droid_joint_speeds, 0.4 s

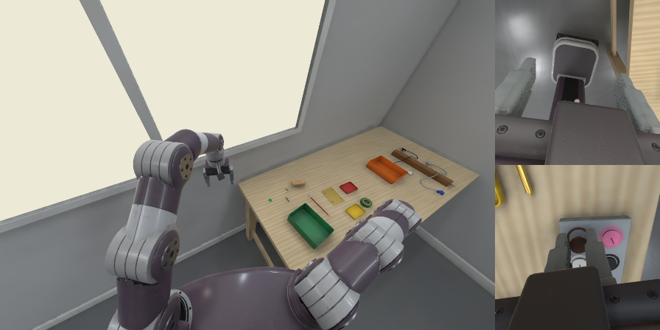R joints 64 78 12 51 0 35 -1, 294 -673 45, 4 -8 -100, -90 -44 0, 21. L joints -17 36 7 82 0 55 17, 510 50 323, 0 0 -100, 0 -100 0, 94. Torso joints 870. Base. Camera 23 -14 908, 70 -9 -71, -13 -99 0

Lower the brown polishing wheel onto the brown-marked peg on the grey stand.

[0.00, 0.10, -0.02, -0.07, 0.00, 0.00, 0.00, 0.84, 0.00, 0.00, 0.00, 0.00, 0.00, 0.00, 0.00, 0.00, 0.000, 0.000, 0.000, 0.000]
